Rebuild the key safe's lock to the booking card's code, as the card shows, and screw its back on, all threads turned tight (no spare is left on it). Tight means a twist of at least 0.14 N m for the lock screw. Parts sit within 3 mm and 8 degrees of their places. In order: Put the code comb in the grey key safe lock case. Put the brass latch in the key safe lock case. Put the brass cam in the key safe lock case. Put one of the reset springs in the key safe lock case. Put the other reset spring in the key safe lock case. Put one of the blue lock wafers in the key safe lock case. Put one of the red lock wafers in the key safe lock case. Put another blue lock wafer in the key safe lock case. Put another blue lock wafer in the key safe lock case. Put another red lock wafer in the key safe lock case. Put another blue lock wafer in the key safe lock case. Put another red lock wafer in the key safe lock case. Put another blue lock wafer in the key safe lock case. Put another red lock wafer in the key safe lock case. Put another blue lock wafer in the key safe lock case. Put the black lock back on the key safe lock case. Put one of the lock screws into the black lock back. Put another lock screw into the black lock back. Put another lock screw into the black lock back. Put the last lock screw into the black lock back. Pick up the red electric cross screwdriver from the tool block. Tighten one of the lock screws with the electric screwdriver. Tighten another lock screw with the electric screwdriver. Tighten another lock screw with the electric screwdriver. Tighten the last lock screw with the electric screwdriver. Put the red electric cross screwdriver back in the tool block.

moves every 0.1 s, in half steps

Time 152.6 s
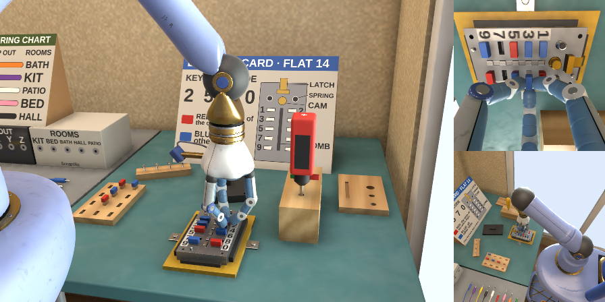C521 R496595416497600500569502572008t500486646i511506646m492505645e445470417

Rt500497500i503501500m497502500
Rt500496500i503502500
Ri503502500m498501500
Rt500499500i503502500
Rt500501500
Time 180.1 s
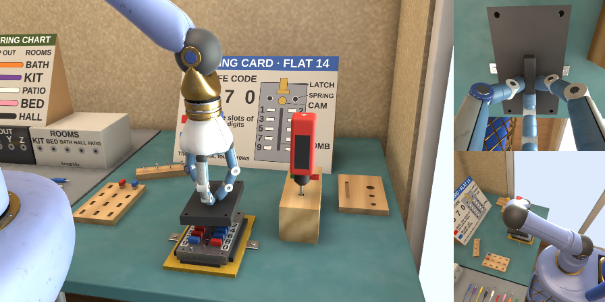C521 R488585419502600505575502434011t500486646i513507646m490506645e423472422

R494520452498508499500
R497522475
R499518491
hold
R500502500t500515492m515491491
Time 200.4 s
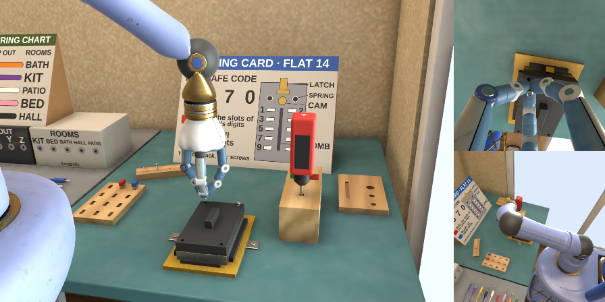C521 R484590435499600499583501445000t500493645i507504645m493504644e420479426

R498510499
R497508497
R501510498
R500510500
hold
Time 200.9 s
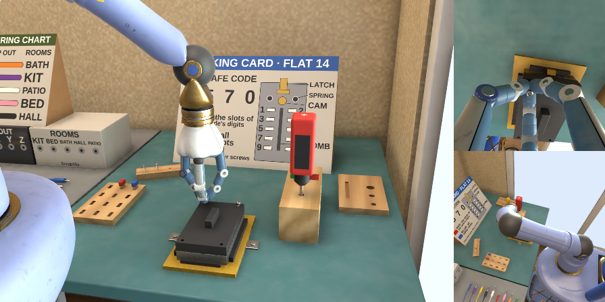C521 R484593435501600500583500445000t500493645i507504645m493504644e420480427

R500502500
hold
hold
Rt500506497i492496496m508495496
Rt500502499i497498499m503498499
Rt500499500i501500500m499500500
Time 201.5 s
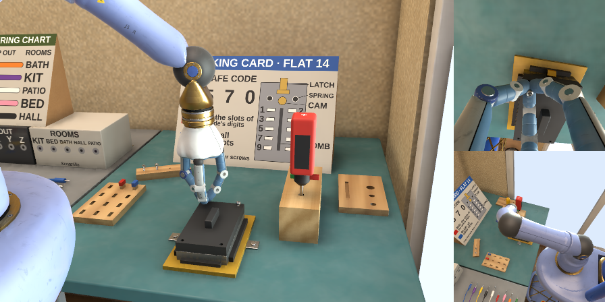C521 R484594436501600500583500445000t500493645i507504645m493504645e420481427

Rt500499500i501501500m499501500
Rt500498499i501501499m499501499
Rt500498499i502501499m498501499
Rt500496500i503502500m497502500
hold
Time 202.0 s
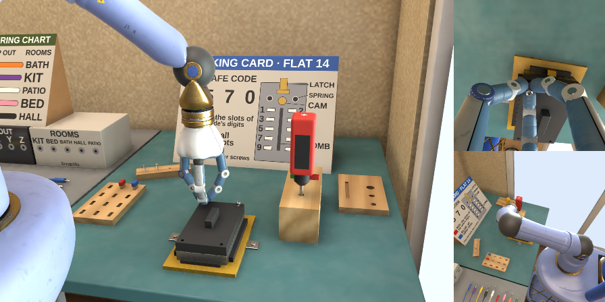C521 R484594435501600500583500445005t500490644i509505644m491505644e420481427

Rt500496501i504502501m497502501
Rt500496501i503502501m497502501
Rt500497501i503502501
Rt500498501m498501501
Rm498501501
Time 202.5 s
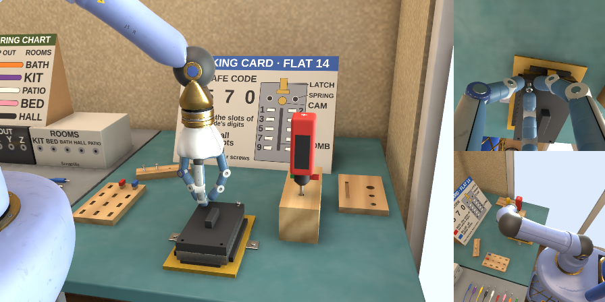C521 R484594435501600500583500445016t500484646i514508646m487508646e420481427

hold
R500492500
R500484500
R493476512i501500501
R484470528e474492496
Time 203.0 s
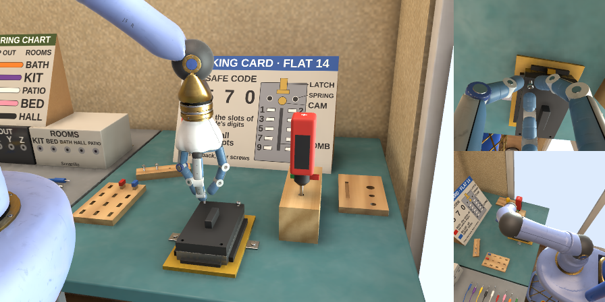C521 R483590437501600501583500445018t500483646i515508646m486509646e419479426

R469472554e461500499
R457478575e456508502
R448484591e458516502
R443490598e462522504
R442496600e469528507
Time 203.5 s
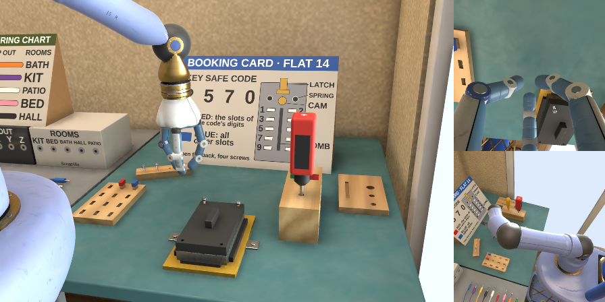C521 R470585459501600500583499445018t500483646i515508647m485509646e408481426

R442500600501502503500e477532508
R442504600e483540510
R442508600
R444514596
R449520589
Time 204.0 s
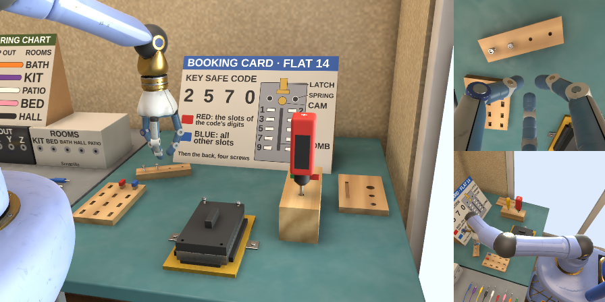C521 R457587482500600499583499444018t500483646i515508647m485509646e404492429

R460526572
R473532550
R488530525
R497522507
R502512501
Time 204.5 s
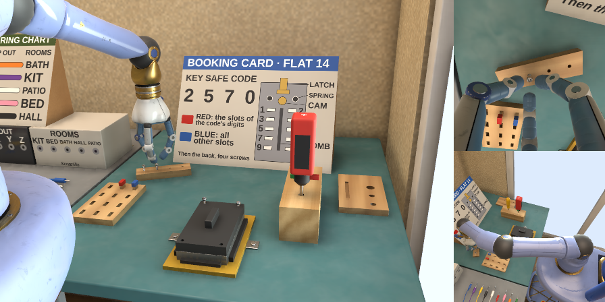C521 R450594493500600500583500444018t500483646i515508647m485509646e407502431

hold
hold
hold
R500508500
R500518500500502500500
R500522500
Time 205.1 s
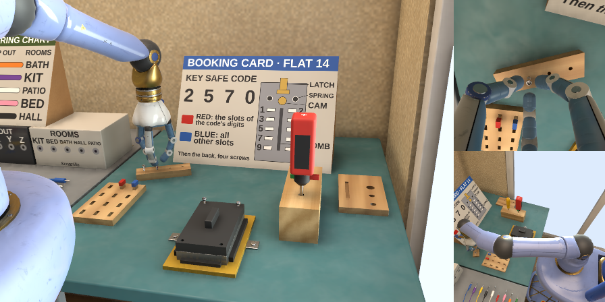C521 R451596494500600500582500443018t500483646i515508647m485509646e407503432

R498520499
R501516498
R500510500
hold
R500500500
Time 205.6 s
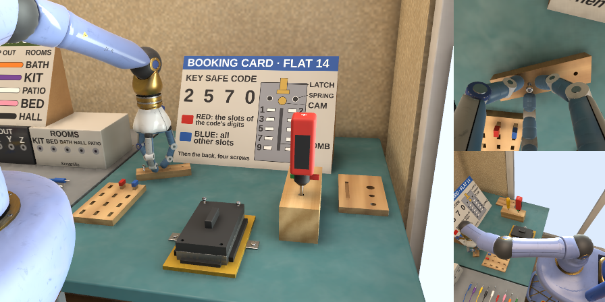C521 R450600494500600500582500443018t500483646i515508647m485509646e408505432

Rt500503500i497499500m502499500
Rt500505500i495497500m504498500
hold
Rt500504500i495497499m504497500
Rt500501499i497498498m502499499
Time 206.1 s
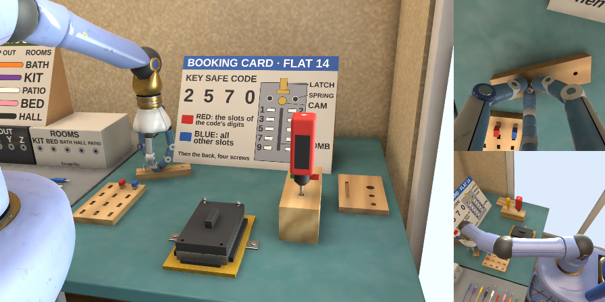C521 R450600494500600500582500443008t500489647i510506647m489506647e408505432

Rt500505498i493496496m506496497
Rt500509496i488494494m511494494
Rt500510495i487493493m512493493
hold
Rm510494494
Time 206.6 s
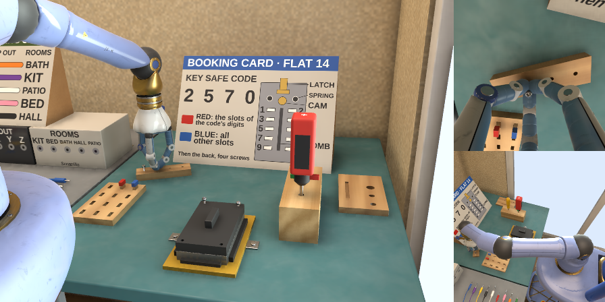C521 R450600494500600500582500443000t500492645i505503644m493504645e408505432

Rt500506497i493496495m508495495
Rt500504498i495497497m506496497
hold
R500496500
R500482500m506496496
R502466496
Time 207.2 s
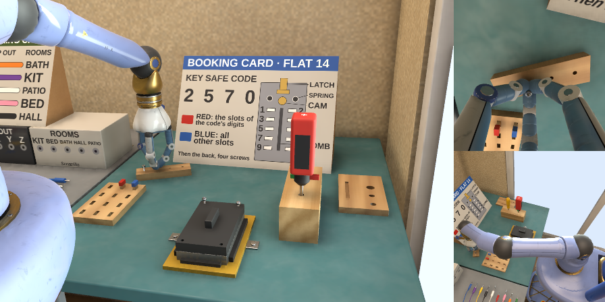C521 R450599494500600500582500443000t500492645i506503645m493504645e408504432

R508458480500498500500e485468494
R519458458e480456490
R532462433500496500500e480444485
R540468413500494500500t500506497i492496495m508495495e485438483
R545474400497494501500t500507496i491495494m509494494e494442483
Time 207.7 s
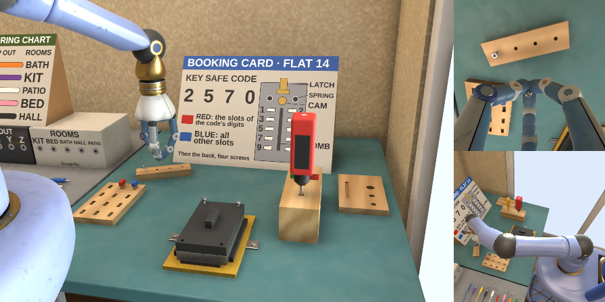C521 R456589481500600501584501446000t500492645i506503644m493504645e403491429

R546478398497494501500t500508496m510494494e500448483
R547482396498494499500
R547484396496494498500
R547486396496494500500
R547490396497494501500
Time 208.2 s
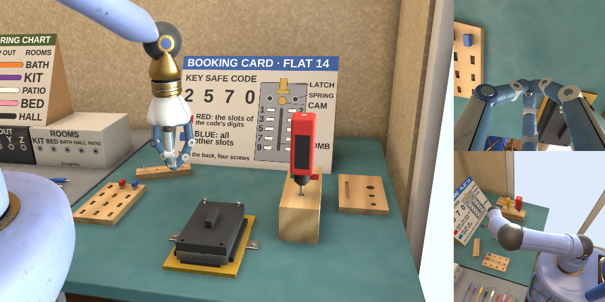C521 R467584456500600501586501450000t500492645i505503644m493504645e406477424

R549492395498494499500e532468489
R547494394498494499500e536474491
R547498396497494501500e544478492
R549500395497494501500e551480492
R549502395498494499500
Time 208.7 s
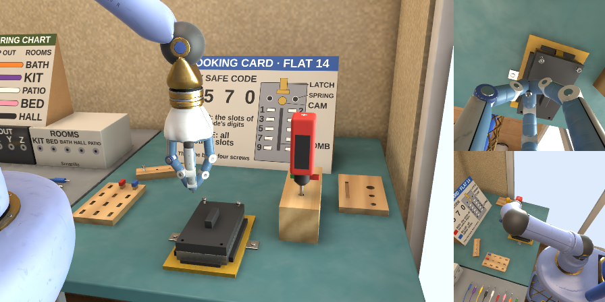C521 R481583426499600501589501455000t500492645i505503644m493504645e418470421

R547504396498494499500
R544510401498494499500
R542514407498494499500
R531522428497496501500m509493494
R520526452497498501500e542520504
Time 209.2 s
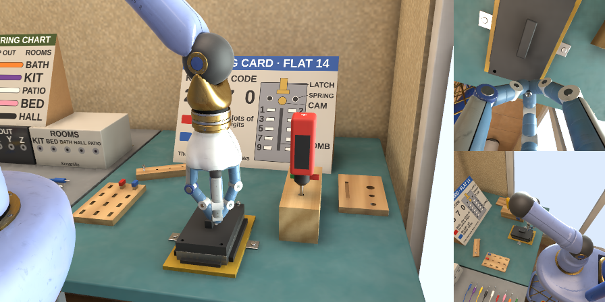C521 R492586402499600500592501460000t500492645i505503644m493504645e435468418

R510526476498498499500
R503520493
R501510498
hold
R500500500
